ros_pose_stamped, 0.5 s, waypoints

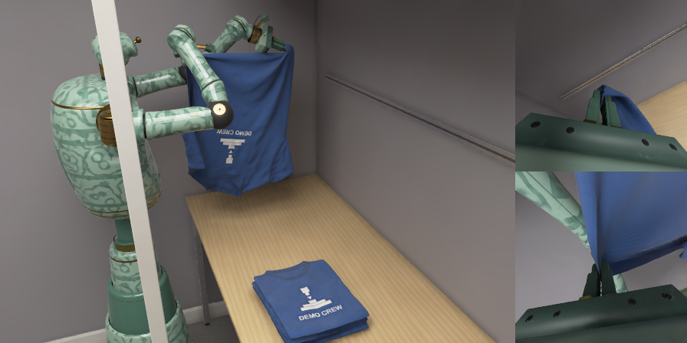R 322 88 751, 24 85 -46, 0 -47 -88, 4. L 703 93 752, 90 -10 -42, -35 -74 -57, 6. Base. Camera 47 -1685 1072, 25 88 -41, 95 -30 -4
right_pose: {position: {x: 0.3218, y: 0.0876, z: 0.7513}, orientation: {x: -0.852, y: 0.063, z: -0.105, w: 0.510}}
right_gripper: {position: 0.0042}
left_pose: {position: {x: 0.7028, y: 0.0927, z: 0.7520}, orientation: {x: -0.778, y: 0.327, z: -0.515, w: 0.152}}
left_gripper: {position: 0.0062}
base: {forward: 0.0000, left: 0.0000, turn_left: 0.000}

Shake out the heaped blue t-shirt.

right_pose: {position: {x: 0.3212, y: 0.0870, z: 0.7516}, orientation: {x: -0.851, y: 0.063, z: -0.105, w: 0.511}}
right_gripper: {position: 0.0036}
left_pose: {position: {x: 0.7025, y: 0.0914, z: 0.7520}, orientation: {x: -0.778, y: 0.326, z: -0.516, w: 0.152}}
left_gripper: {position: 0.0073}
base: {forward: 0.0092, left: 0.0171, turn_left: -0.044}
